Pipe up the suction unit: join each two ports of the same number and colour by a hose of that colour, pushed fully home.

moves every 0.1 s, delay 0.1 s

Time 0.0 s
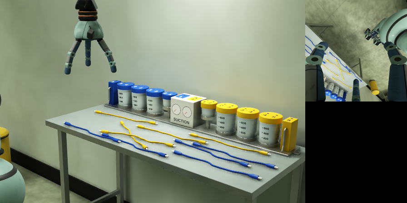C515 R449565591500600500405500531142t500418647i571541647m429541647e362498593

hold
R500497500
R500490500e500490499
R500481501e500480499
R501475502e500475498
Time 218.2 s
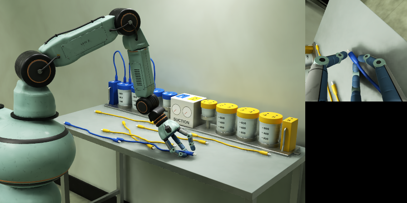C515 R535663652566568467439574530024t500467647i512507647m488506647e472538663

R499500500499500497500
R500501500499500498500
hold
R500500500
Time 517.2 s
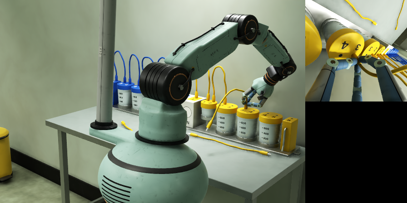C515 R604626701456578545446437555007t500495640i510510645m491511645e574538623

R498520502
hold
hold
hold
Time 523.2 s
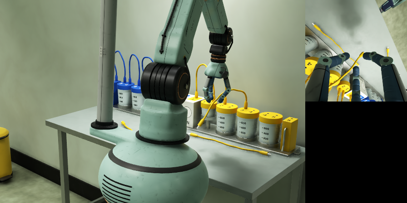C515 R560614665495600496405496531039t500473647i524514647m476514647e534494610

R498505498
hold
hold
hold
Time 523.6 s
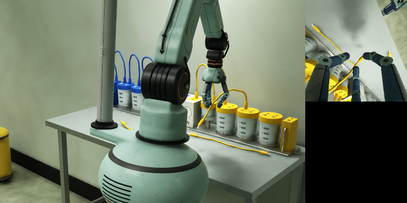C515 R560616665497600495405498530039t500473647i524514647m476514647e534494610

R496504503500505500500
R491507507501510500500
R486509510501513500500
R484512511501515501500
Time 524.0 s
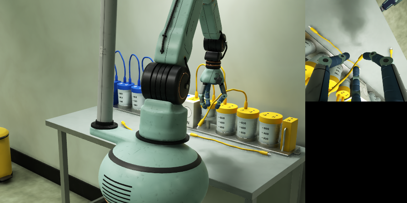C515 R556619667496600496409498542039t500473647i524514647m476514647e533496612

R487518514499514505500
R492525516496510508500
R497531515496505509500
R500532511497502508500
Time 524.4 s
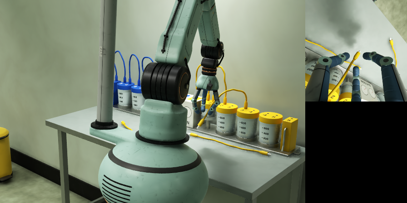C515 R552629674486599493417492556039t500473647i524514647m476514647e537504622

R501527507498500505500
R501519503
R501510501
R500503500
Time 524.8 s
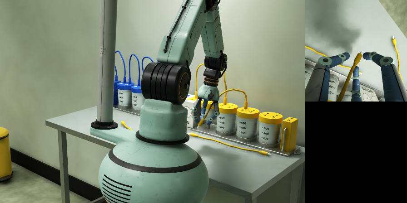C515 R552638676481598491418489556039t500473647i524514647m476514647e541511628

hold
R500500500
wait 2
R498501501499498501500t500513500i490494500m510494500
R497502501499496501500
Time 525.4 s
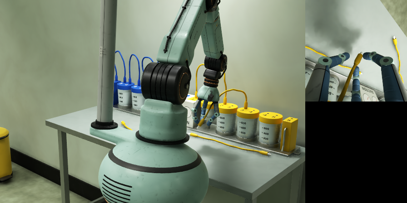C515 R552638676481598491417489555035t500475647i522513647m478513647e541512629

R498502501t500514499i489494500m511494500
Rt500507499i495497499m505497499
R500500500500500501500i495497500m505497500
R500500500499500503500t500507497i490494495m510494495
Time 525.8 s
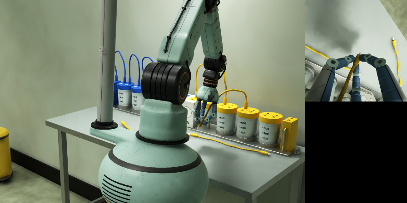C515 R551638676481598490416489553014t500487647i514508647m486508647e541512629

R500501500496500506500t500521487i473484481m527485481
R501501501495500509500t500532476i463478463m538479463
R501501501496500507500t500529479i465480468m535480468
Rt500527481i466482470m533480471
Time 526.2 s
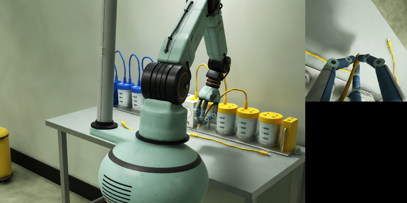C515 R551639676471594485417483554008t500490645i512506646m489507645e544516631

Rt500529479i463481466m534478467
Rt500530478i462480464m536478465
Ri462480463
hold
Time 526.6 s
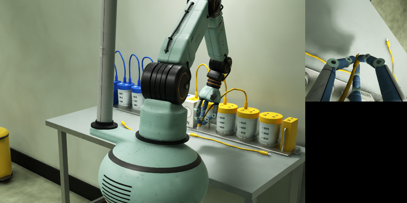C515 R551639676471594484417483554008t500490645i512506646m489507645e544517631

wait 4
Rm535477465
hold
hold
hold
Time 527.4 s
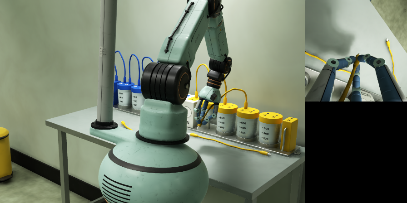C515 R551639676471594484417483554008t500490645i512506646m489507645e544516631

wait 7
R506490506502503496500
R512479512503505492500i461481463m535477465
R516470517504507489500
R518468520505509487500
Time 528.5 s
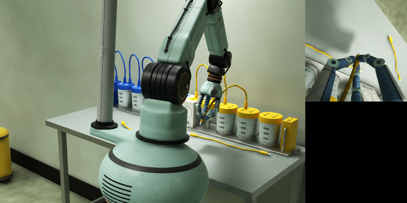C515 R556631680480597490420490559008t500490645i511506646m489507645e542512628

R521469523506509486500
R522474525506509486500
R524479527506509486500
R525483528506509486500
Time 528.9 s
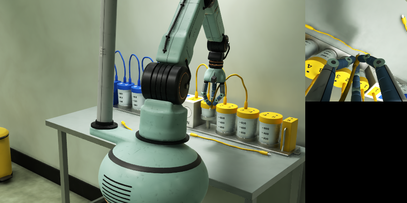C515 R566619691500600500428500569008t500490645i511506646m489507645e538507625

R526486529506509486500
R528490531506509486500
R532498532505508487500
R534506532505506489500
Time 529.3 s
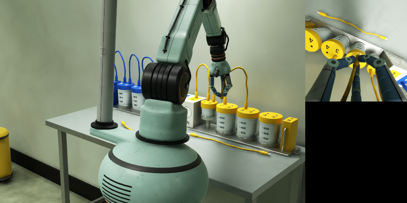C515 R579615704521598506438508578008t500490645i511506646m489507645e538512630

R529509525504504492500
R520508517502503495500
R511504509501502497500
R504502503
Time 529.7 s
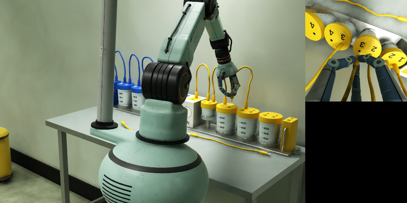C515 R589618713529595508443510582008t500490645i511507646m489507645e541520635

hold
hold
hold
R500503499499499501500
R499505498498499502500
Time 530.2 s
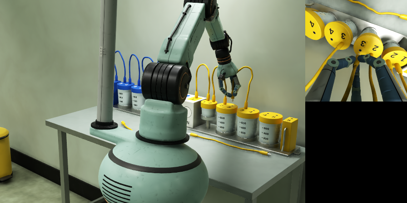C515 R589618713529595508443511582008t500490645i511507646m489507645e541520635

R499506498497500503500
R499506498497500503500
R501506500
R503506502500500501500
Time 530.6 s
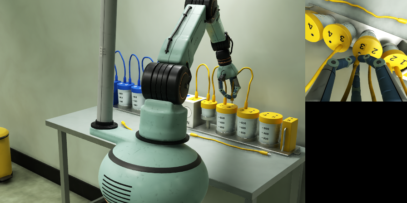C515 R589620712526596505442512581008t500490645i511507646m489507645e542522637

R503507503t500529478i461481462m535476465
R503506504
R502505504
R502505503t500530478i461480461m536477464
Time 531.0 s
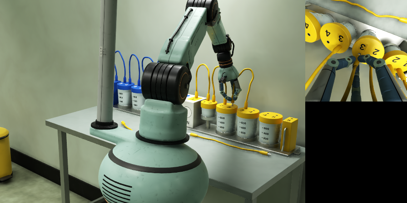C515 R590623713525597505442511581008t500490645i510508646m488506645e543525638

Rt500530477i462478460m538478462
Rm541479460
Rt500518486i477474471m533496474
Rt500510493i485474480m525502484
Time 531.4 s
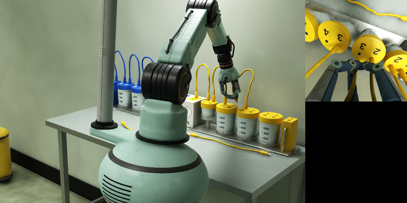C515 R590624714525597505442511581008t500506635i493513637m497486635e543526639

Rt500510494i486474481m524502485
Rt500508495i487475484m523503486
Rt500483510i514496508m491518510
R500501501m490520510
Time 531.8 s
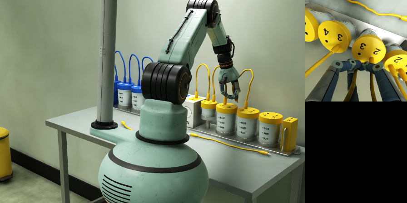C515 R590624714525597505442511581008t500506637i493514639m494487639e543526639

R501502501m490523510
R501503501m496517505
Ri505496502m500513502
Ri503496501m504504499
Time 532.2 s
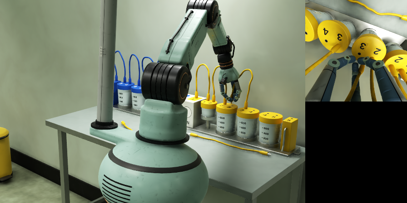C515 R590625714525597505442511581011t500489646i506509646m484510650e544527639

Rm506496497
Rm505492497
Rm504492497
Rm503494498
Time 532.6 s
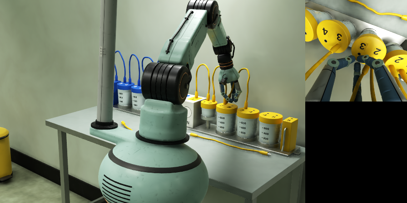C515 R590625714525597505442511581007t500489646i509506647m490508647e544527639

R500501501m502496498
R501503502
hold
R501502500
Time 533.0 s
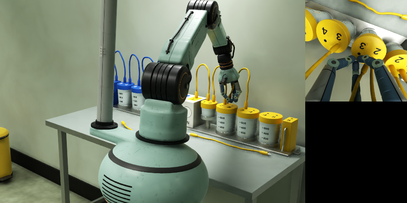C515 R591625715525597505442511581004t500489646i509506647m492503645e544528639

hold
R500501500m500501501
hold
Rm499502501
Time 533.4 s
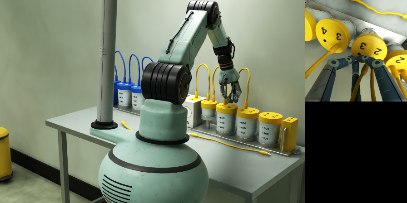C515 R591626715525597505442511581005t500489646i509506647m492504646e544528639

hold
R501502501m499501501
R502503502
hold
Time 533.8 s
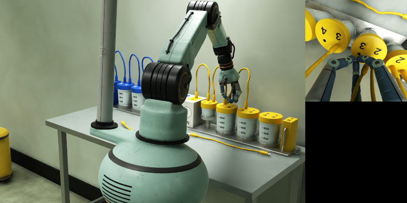C515 R591626715525597505442511581006t500489646i509506647m491505647e544528640

hold
R500501500m500501500
hold
R500501500499500500500
R500500500
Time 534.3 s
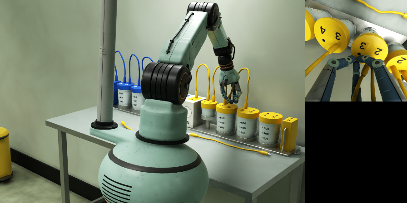C515 R591626715525597505442511581006t500489646i509506647m491506647e544529640

R499499498m500500499
R498498495
R497497491
R495496487m499499500
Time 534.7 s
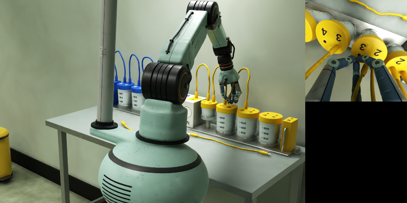C515 R590626713525597504442512581006t500489646i509506647m491506646e543526639

R493493483500500501500
R492491482499499502500
R491490481499497503500
R490489483499496505500
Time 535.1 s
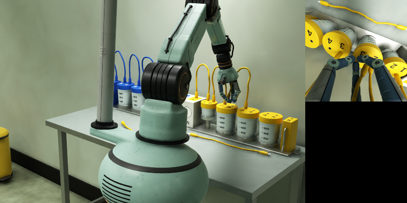C515 R587622705523597504440511579006t500489646i509506647m490505646e542518633

R491488484498496505500
R491488483497496505500
R489489483498495506500
R488491483498495506500m501501500
